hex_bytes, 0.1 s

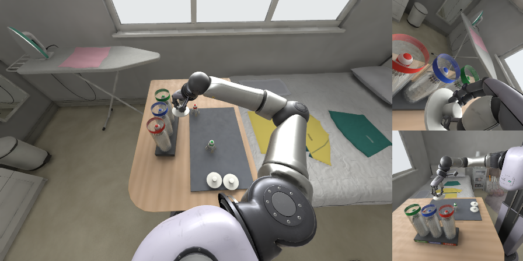R -72 447 404, 0 100 0, -74 0 67, 19, tips 13 23 104, 20 54 105, 5 55 105, -8 34 53. Base. Head -21 57. Camera 734, 0 84 54, 100 0 0

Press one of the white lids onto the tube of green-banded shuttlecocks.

7F29297B580980A896F15800800800800800800800800800800800800800800800800800
